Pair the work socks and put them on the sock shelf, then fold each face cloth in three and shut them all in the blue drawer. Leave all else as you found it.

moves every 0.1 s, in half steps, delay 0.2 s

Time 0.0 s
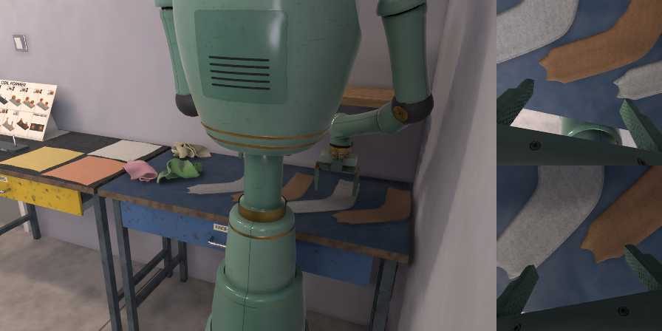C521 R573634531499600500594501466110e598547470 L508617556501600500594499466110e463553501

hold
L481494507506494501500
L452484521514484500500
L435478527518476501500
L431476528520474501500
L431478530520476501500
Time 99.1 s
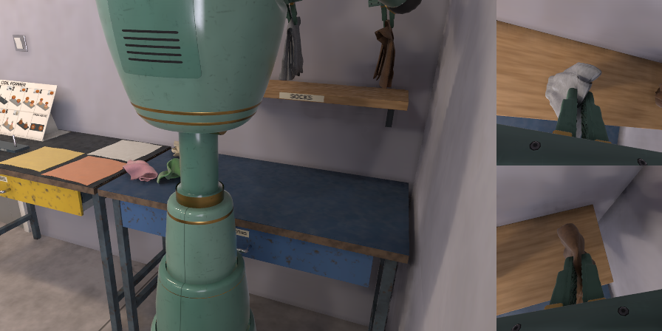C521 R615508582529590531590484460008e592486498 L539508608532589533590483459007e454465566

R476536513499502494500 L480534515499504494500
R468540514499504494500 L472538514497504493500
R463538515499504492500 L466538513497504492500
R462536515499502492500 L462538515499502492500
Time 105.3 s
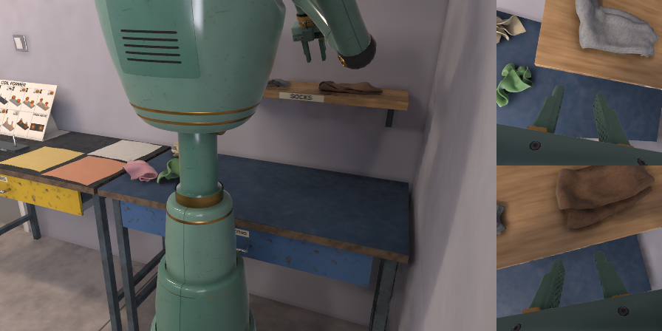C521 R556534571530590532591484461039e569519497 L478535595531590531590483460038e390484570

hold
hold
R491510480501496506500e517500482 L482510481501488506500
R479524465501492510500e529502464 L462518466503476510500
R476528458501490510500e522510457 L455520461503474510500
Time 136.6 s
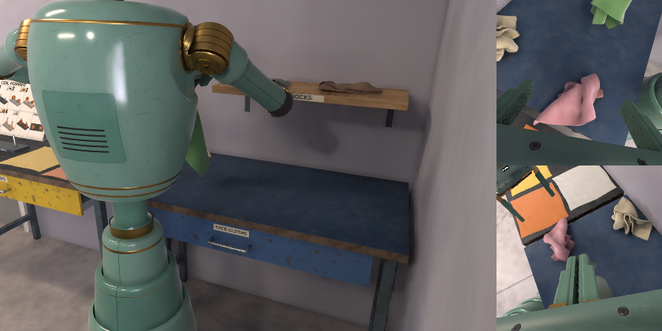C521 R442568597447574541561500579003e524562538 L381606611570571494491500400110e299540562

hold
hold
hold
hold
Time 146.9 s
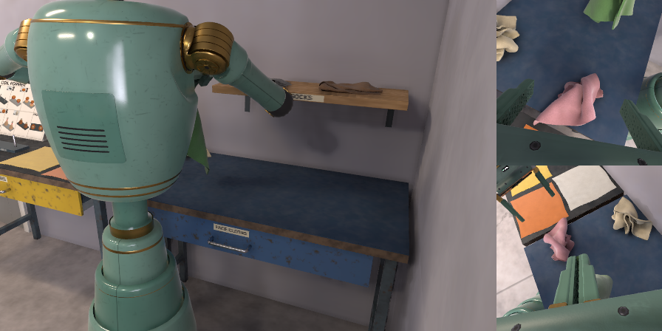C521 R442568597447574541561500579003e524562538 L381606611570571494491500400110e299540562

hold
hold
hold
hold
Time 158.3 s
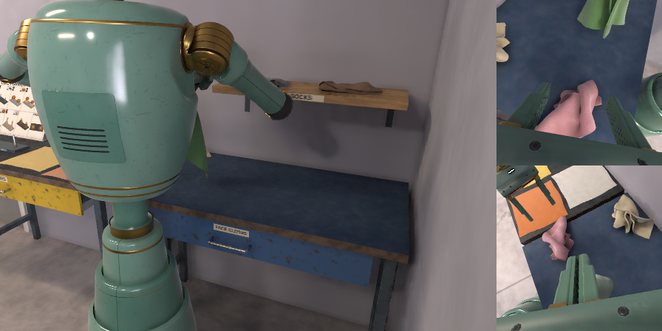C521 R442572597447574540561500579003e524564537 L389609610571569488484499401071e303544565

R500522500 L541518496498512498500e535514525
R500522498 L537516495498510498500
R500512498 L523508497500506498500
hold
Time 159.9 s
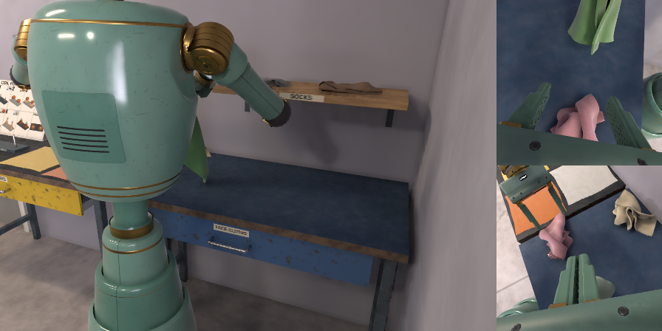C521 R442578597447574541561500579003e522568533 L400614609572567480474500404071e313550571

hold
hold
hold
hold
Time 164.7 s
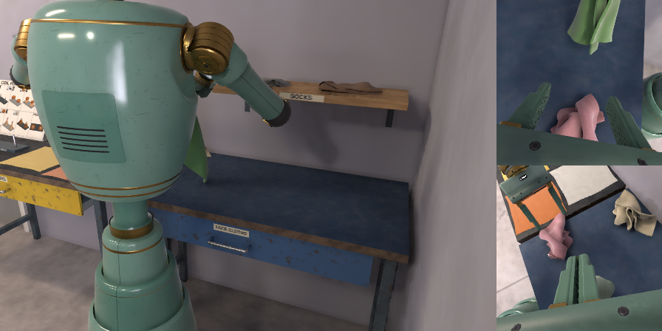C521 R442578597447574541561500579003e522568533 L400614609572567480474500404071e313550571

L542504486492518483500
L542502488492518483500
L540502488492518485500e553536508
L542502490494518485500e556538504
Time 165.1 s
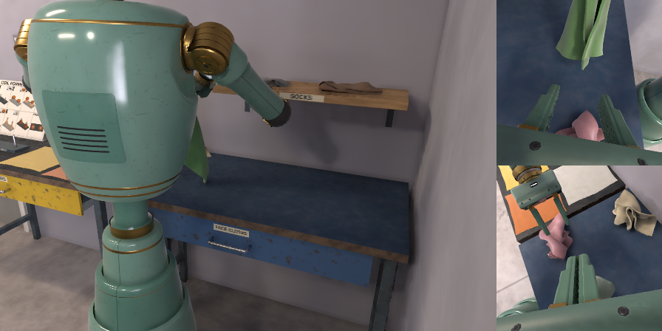C521 R442578597447574541561500579003e522568533 L408615607575558469463498407050e321556574

L542502490492516485500e560536503
R500498500 L540502490492516485500e566532501
L536502487494516485500e564526501
L522500491495510489500e540514502
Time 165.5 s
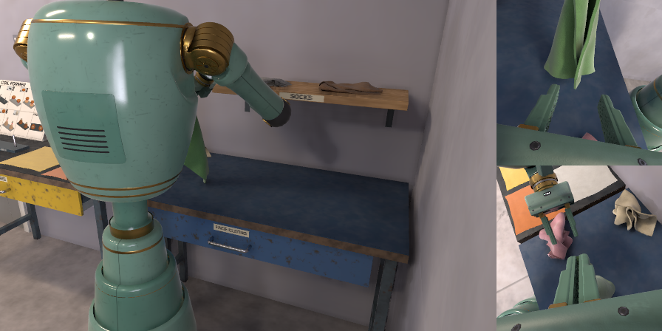C521 R442578597447574541561500579003e522568533 L418615605577545454449499414050e334564576

Le514506500
L500500500
hold
hold
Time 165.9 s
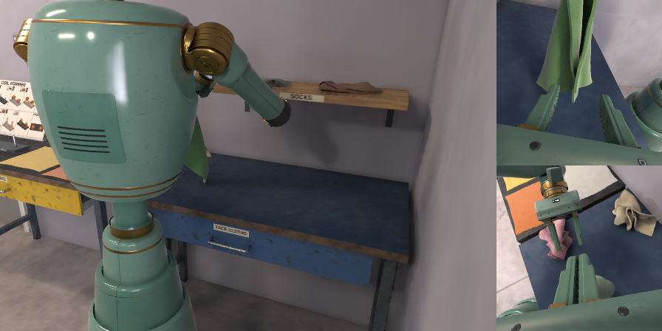C521 R442578597447574541561500579003e522568533 L423616603576537446442500418050e343568576

hold
hold
hold
hold
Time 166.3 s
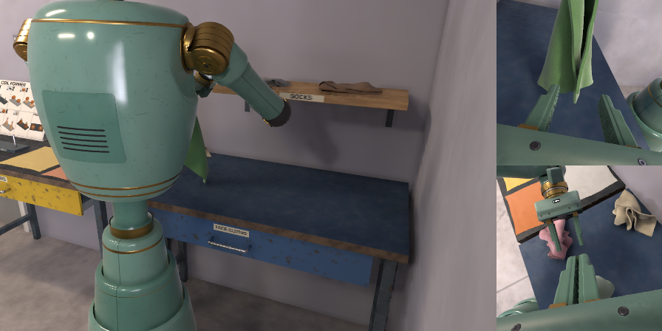C521 R442578597447574541561500579003e522568533 L423616603576537446442500418050e344568576

hold
hold
hold
hold
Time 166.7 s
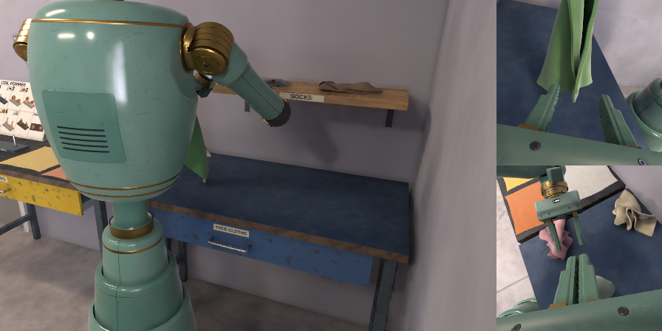C521 R442578597447574541561500579003e522568533 L423616603576537447443500418050e343568576

L512506490502500500487
L525512481502498500500e506522485
L531516478500496502500e511530477
L531518478e516528476
L529516478500498500500e514520484
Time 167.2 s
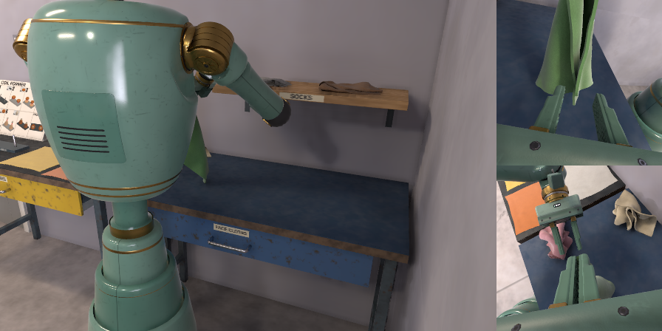C521 R442578597447574541561500579003e522568533 L425617602576537447443500418037e344570574

L527516480502496500500
L518508488
L505502497
hold
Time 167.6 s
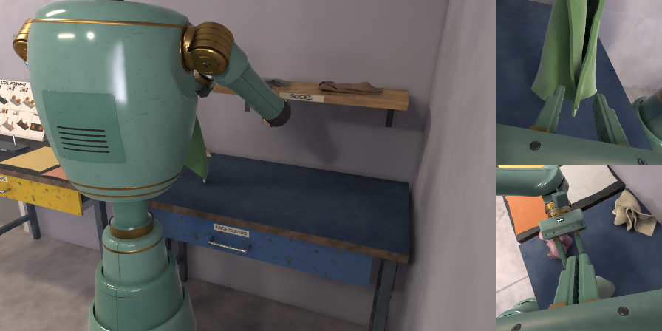C521 R442578597447574541561500579003e522568533 L432621597577538449445500416037e347575570

hold
L500498498500500500463
hold
hold
L498500500
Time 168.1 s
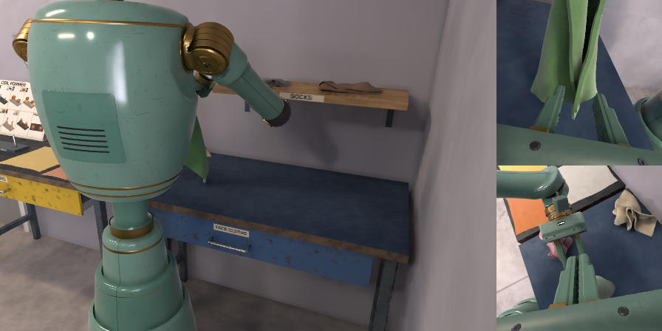C521 R442578597447574541561500579003e522568533 L433621596577538450445500416028e347575570

hold
hold
hold
hold
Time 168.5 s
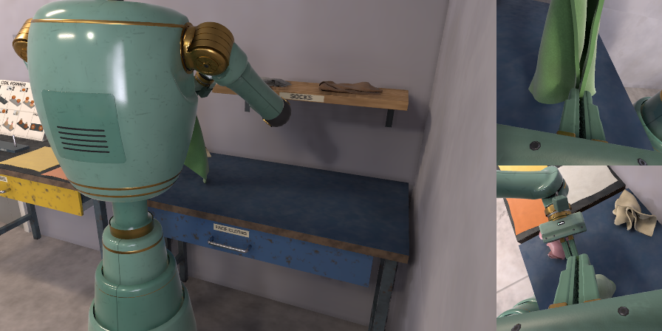C521 R442578597447574541561500579003e522568533 L433621596577538450445500416003e347575570

hold
hold
hold
hold
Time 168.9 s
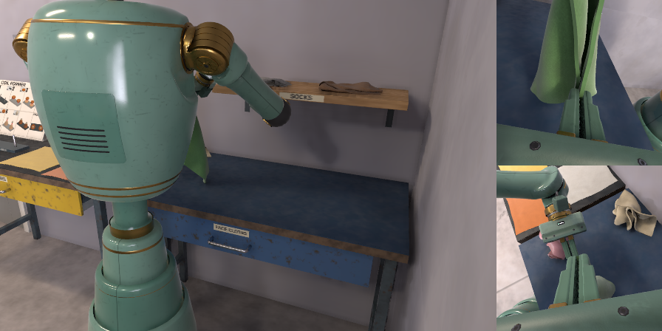C521 R442578597447574541561500579003e522568533 L433621596577538450445500416003e347575570

hold
hold
hold
hold
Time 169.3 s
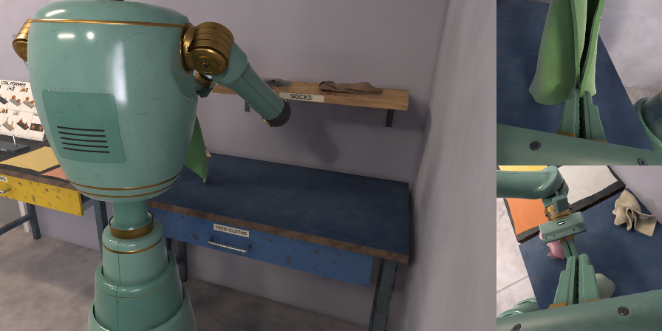C521 R442578597447574541561500579003e522568533 L433621596577538450445500416003e347575570

hold
hold
R504500499496510497500 L496494499503498507500
R508500497491522495500 L490488499506496511500
R511500495489526494500 L488486498508496513500
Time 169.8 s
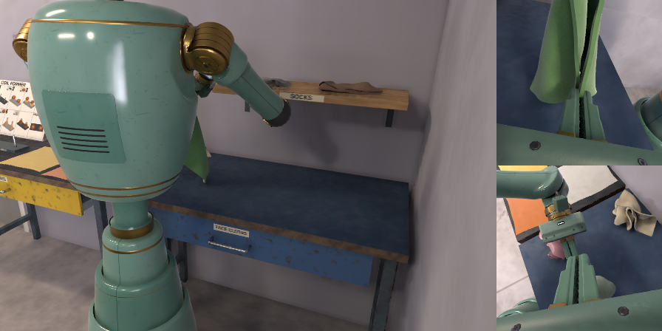C521 R442578597447574541561500579003e522568533 L433621596577538450445500416003e347575570

R511500494489526494500 L488486500506496513500
R513502494491526495500 L488486500506496513500
R513502496491526495500 L488484500508496513500
R511502495489528494500 L488484500508496513500
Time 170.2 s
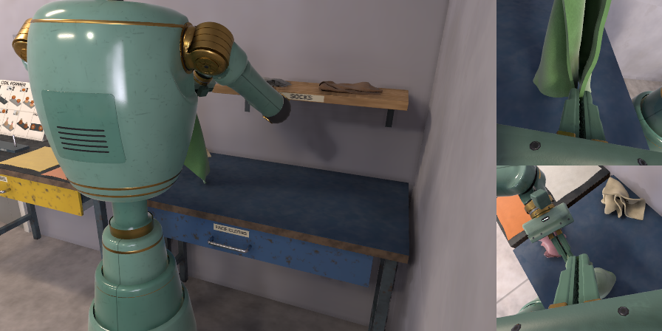C521 R444578596458579544574503567003e522566536 L431619596575548454448499414003e340573571

R511500495489528492500 L488484500506496513500
R511500495489526492500 L488484500506496513500
R511502494489526494500e491486519 L488484498508496513500
R511502494489526494500 L488484498508496513500
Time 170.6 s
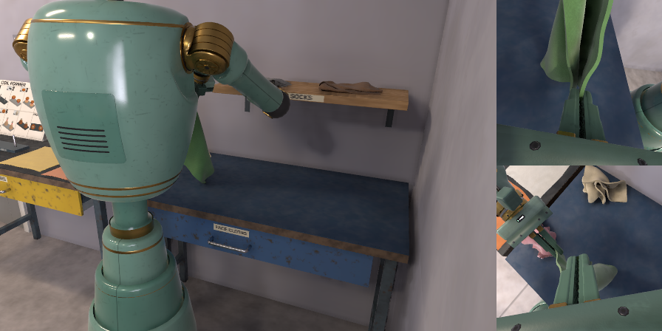C521 R447578595471584545587504550003e522562540 L428616597571558460451499413003e334569572

R513502494491526495500 L488484498506496513500
R513502494489526494500 L488484500506496513500
R513502494489526494500 L490484501508496513500
R513500494489528494500 L490484501508496513500
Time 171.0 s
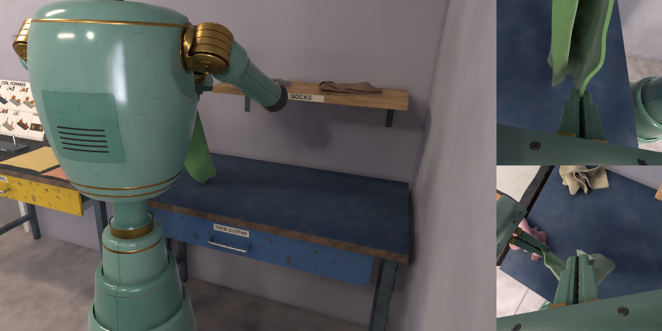C521 R450579594483589543595503531003e520559544 L425612597565567466454499411003e330565573

R513500494491528495500 L490484501506494513500
R515502494492524497500 L494482501508494515500
R519504493494522499500 L500482500510494518500
R522506491496522501500 L504480499510492518500
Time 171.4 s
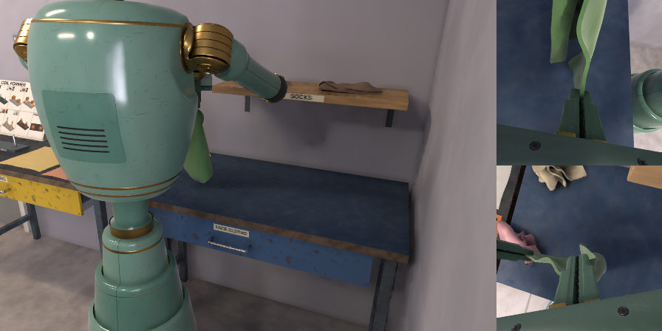C521 R452580593495593538599501511003e520552549 L423609597559576472458500409003e327560575

R521506493496524501500 L504480499510492518500
R519506493496524501500e507496497 L502480500510492518500
R519506495496522501500 L502480500510492518500
R519506495496522501500 L502480500510492518500
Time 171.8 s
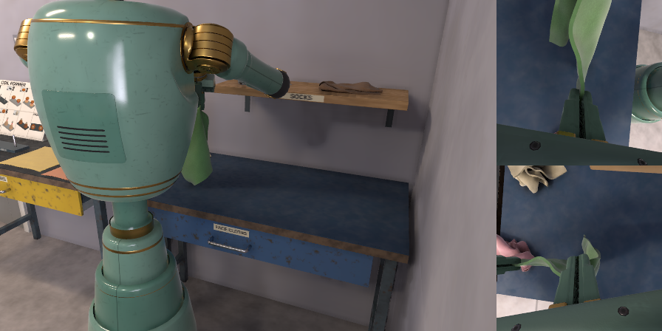C521 R457581592501594534600501493003e522549549 L423605597550585481462501407003e328555578

R521506493496524501500 L504478501510494518500
R519506493496522501500 L504480501510494518500
R519508493496522501500 L502480500510492518500
R521508493496524501500 L502480498510492518500
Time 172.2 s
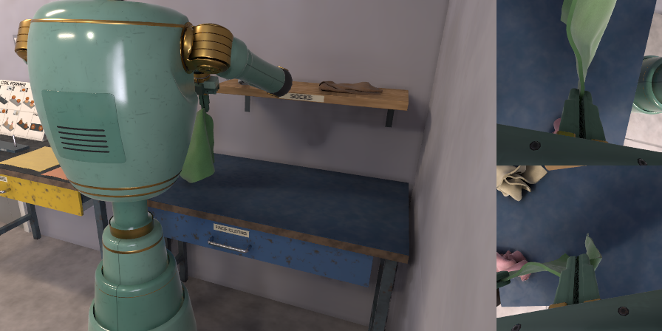C521 R461582591505595531598502478003e524548548 L423601597540591489467503406003e332550583

R521508493496522499500 L502480498510492518500
R519506493496522499500 L502478498510492518500
R519506493496524501500 L502478498510492518500
R519506493496524501500 L502478498510492518500
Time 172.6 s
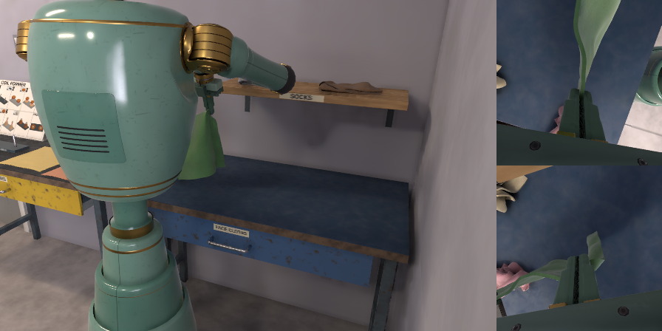C521 R466585590510596527591502460003e526545547 L424596598527596499472507404003e337543587

R519506493496522501500e509500493 L502478498510492518500
R519506493496522501500 L500478498510492518500
R517506492496520501500 L500480500510494518500
R511502495498512500500 L500486500506496511500
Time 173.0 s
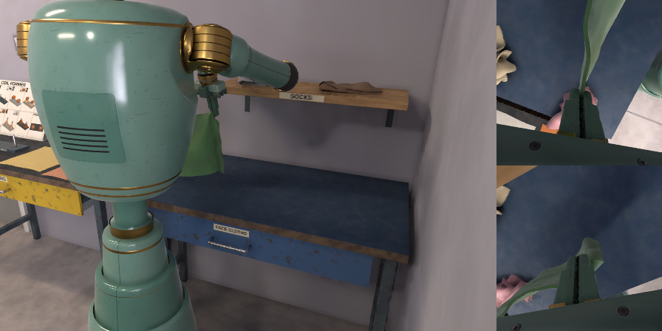C521 R470586588513597521583501444003e528544546 L424591597513599508477511403003e345536591

hold
R498498498500502500500
hold
R500500500
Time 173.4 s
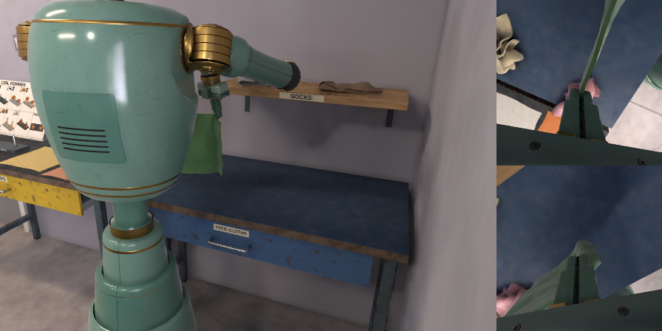C521 R473587587515597518577500436003e529543545 L424588598505599513479514403003e349531592

hold
hold
hold
hold
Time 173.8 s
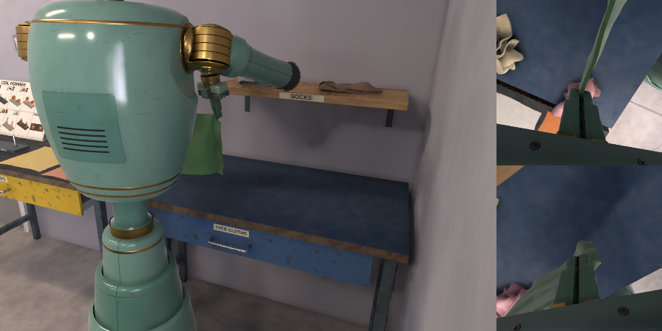C521 R473587587515597518577500436003e529543545 L424588598505599513479513403003e349531592

hold
hold
hold
hold
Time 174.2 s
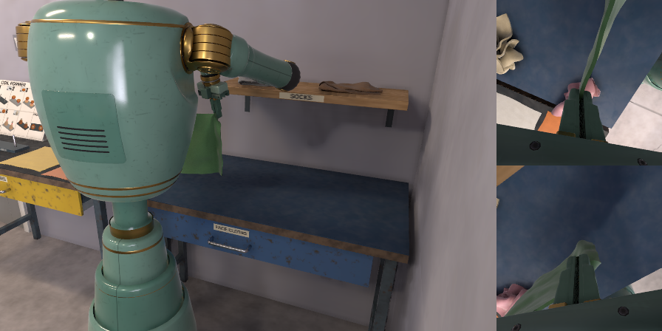C521 R473587588515597518577500436003e529543545 L424588598505599513479513403003e349531592

hold
B499498499
B495493494
B489486488
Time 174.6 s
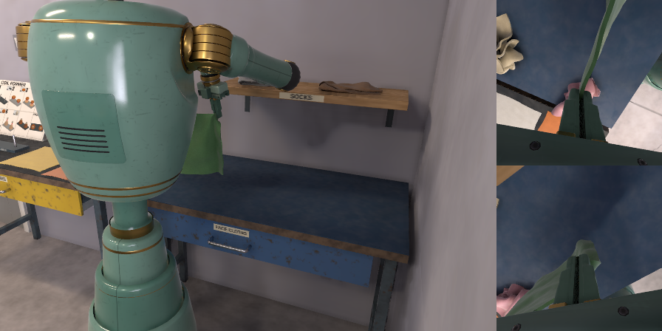C521 R473587588515597518577500436003e529543545 L424588598505599513479513403003e349531592

B483479483
B479473479
B476469476
B474467474
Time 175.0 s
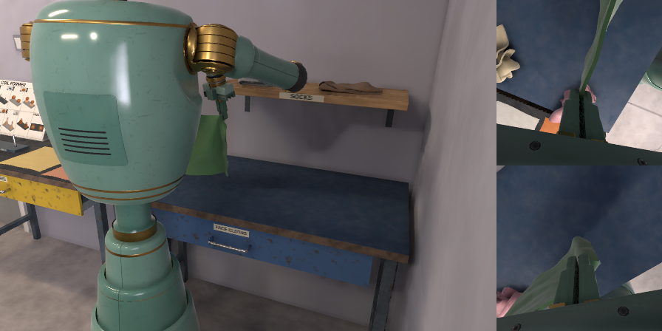C521 R480587580516597517575500433003e536543536 L432588592506599512476513404003e357531589

B474467474
B475468476
B478472478
B483478482
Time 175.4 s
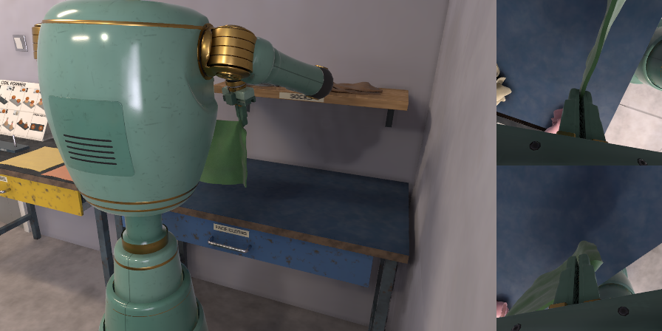C521 R496587563516597517570500428003e550543513 L449588578506599512470513406003e377531579

B488484488
B493491494
hold
hold
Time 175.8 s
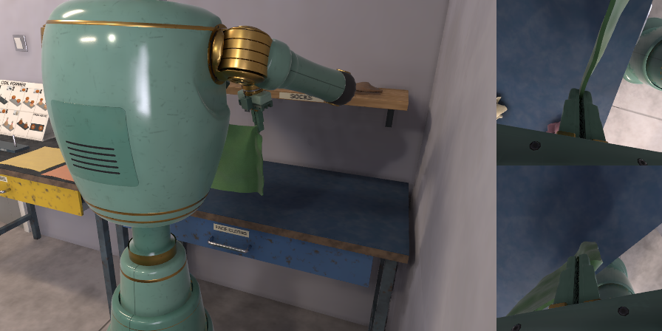C521 R510587547517597516565501424003e559543496 L463588565507599512464514408003e390531572

hold
hold
hold
hold
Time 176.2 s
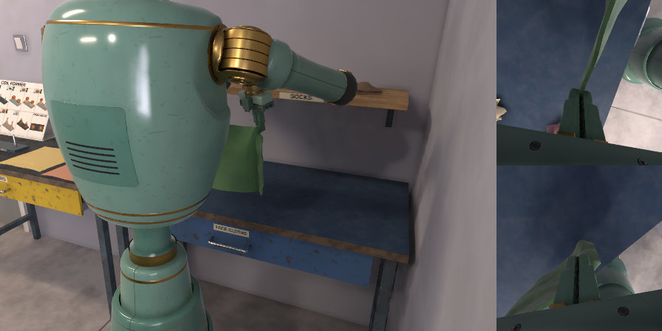C521 R511587546518597515565500424003e560543494 L464588564507599512464513408003e390531571

hold
hold
hold
hold
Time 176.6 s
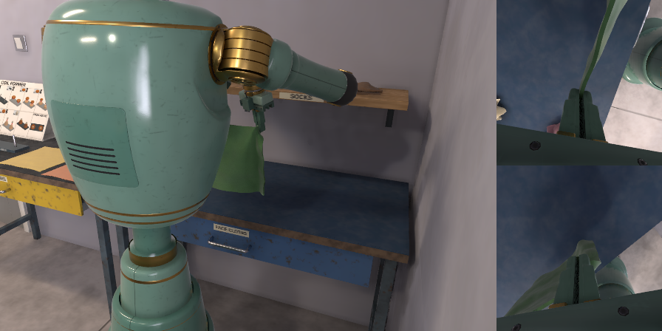C521 R511587545518597515565500424003e560543494 L464588564507599512464513408003e390531571

hold
hold
hold
hold
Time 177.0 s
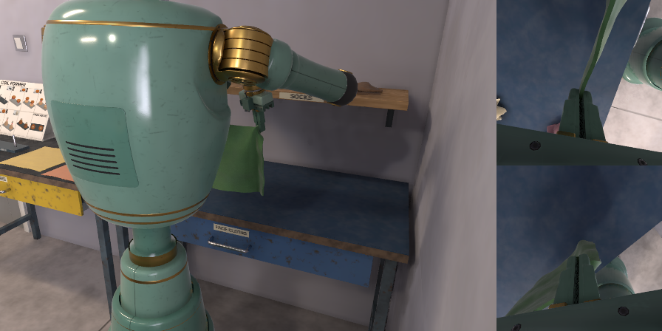C521 R511587545518597515565500424003e560543495 L465588564507599512464513408003e390531571

hold
hold
hold
hold
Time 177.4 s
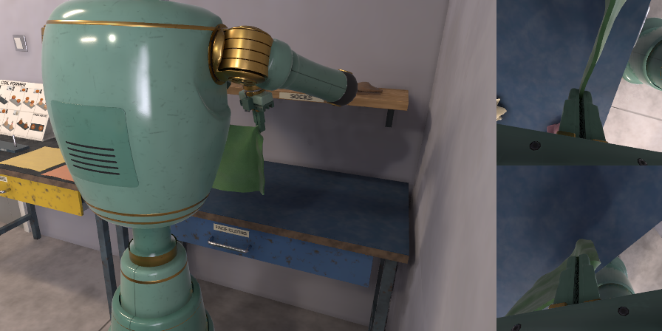C521 R511587545518597515565500424003e560543495 L465588564507599512464513408003e390531571

hold
hold
R498500516506508503500 L496500516504500499500
R495502532509514505500 L493502531508500497500
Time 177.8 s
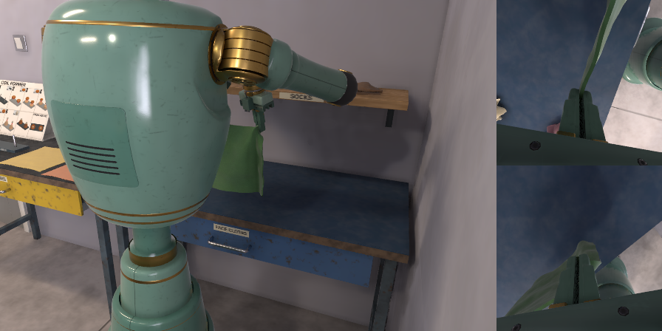C521 R511587545518597515565500424003e560543495 L465588564507599512464513408003e390531571

R495502538511516506500 L493502537508500497500
R495502538511518506500 L495500538510500497500
R493502535513518506500 L495498536510500497500
R493502535513516506500 L493498535510498497500
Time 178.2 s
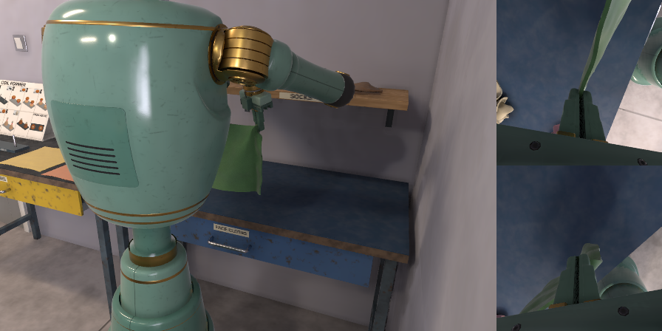C521 R510587551516597519558506419003e558544496 L463589569508598516464518408003e388532571

R495502536511516508500 L493500535510498497500
R495502536511518508500 L493502535510500497500
R497502536513518506500 L493500535510500497500
R497502534513516506500e485520504 L493500537510500497500
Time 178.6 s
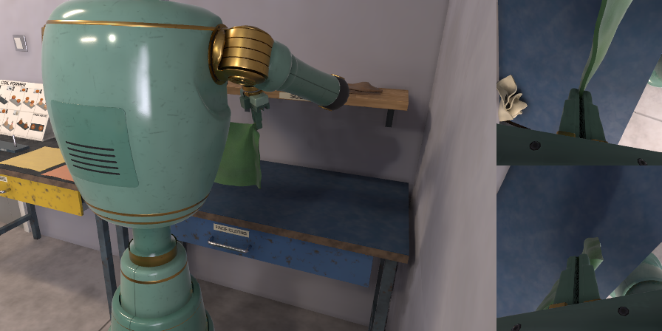C521 R509588559514596525546516413003e555547498 L462588577510597523465525410003e385532571

R495502534513516506500 L495500538510500497500
R497502536513518506500 L495500536508498497500
R497502536511516506500 L493502537508498497500
R497502536511516506500 L492502539511500495500
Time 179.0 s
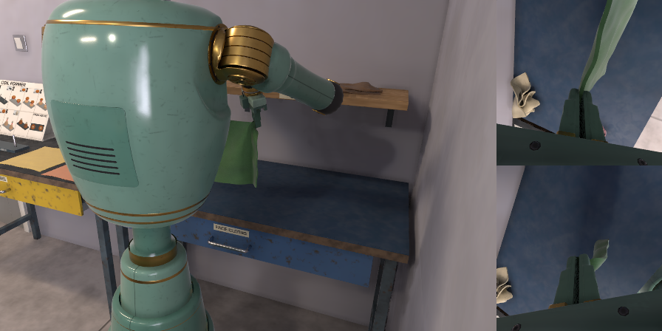C521 R508589568513594532534526409003e552550500 L461589586512595530466532412003e383534570

R493500535513518506500 L493502537511500495500
R493500533511516506500 L493502531510500497500
R497500520507508505500 L497500518
hold
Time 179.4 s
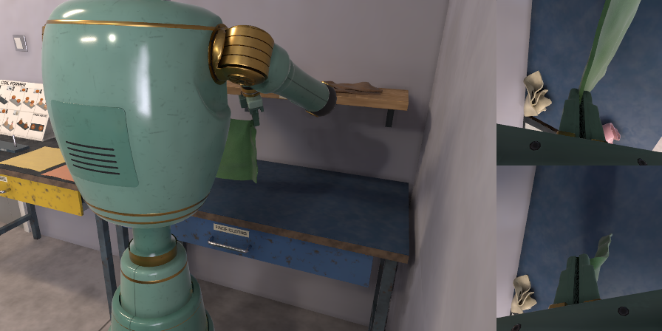C521 R508589575514592537522533408003e548552502 L460589593513592536467538414003e380535570

L500498500
hold
hold
hold
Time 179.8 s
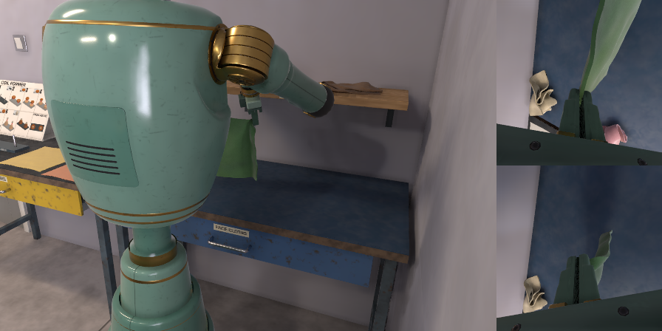C521 R507590579513591540516538409003e547553503 L459590597514591539467542415003e379536570

hold
hold
hold
hold
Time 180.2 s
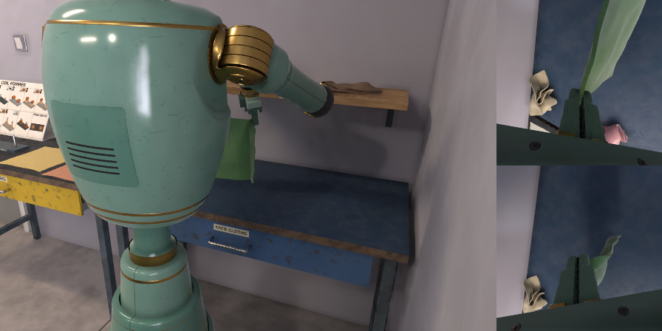C521 R507590579513591540516538409003e547553503 L459590597514591539467542415003e379536570

hold
hold
hold
hold
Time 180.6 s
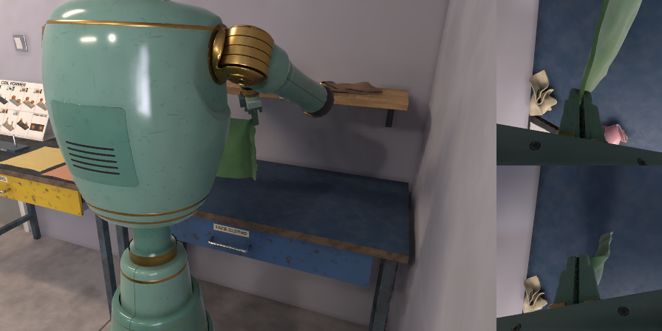C521 R507590579513591540516538409003e547553503 L459590597514591539467542415003e379536570

hold
hold
hold
hold
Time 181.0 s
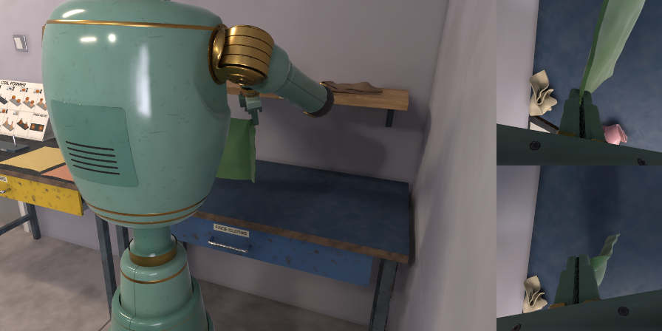C521 R507590578513591540516538409003e547553503 L459590597514591539467542415003e379536570

hold
hold
hold
hold
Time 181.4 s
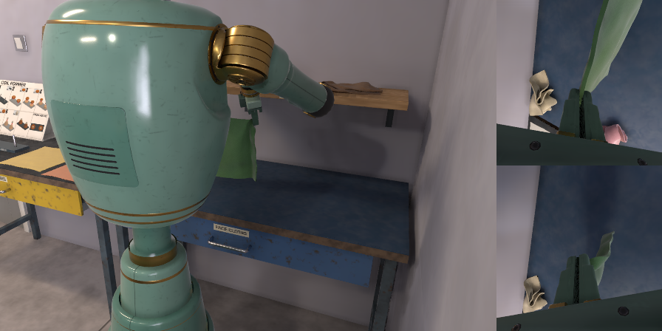C521 R507590578513591540516538409003e547553503 L459590597514591539467542415003e379536570

hold
hold
hold
hold
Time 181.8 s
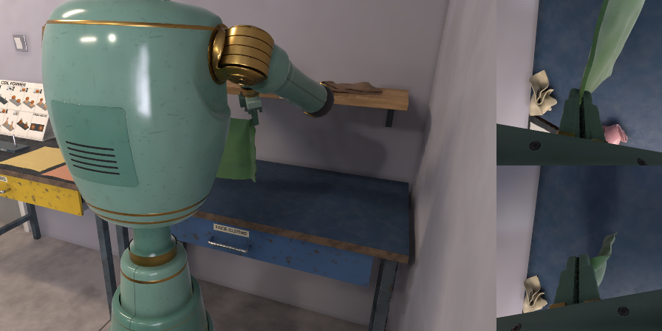C521 R507590578513591540516538409003e547553503 L459590597514591539467542415003e379536570

hold
hold
hold
hold
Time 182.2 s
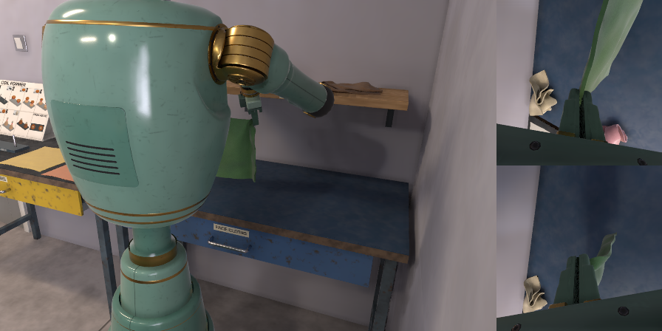C521 R507590578513591540516538409003e547553503 L459590597514591539467542415003e379536570

hold
hold
hold
hold
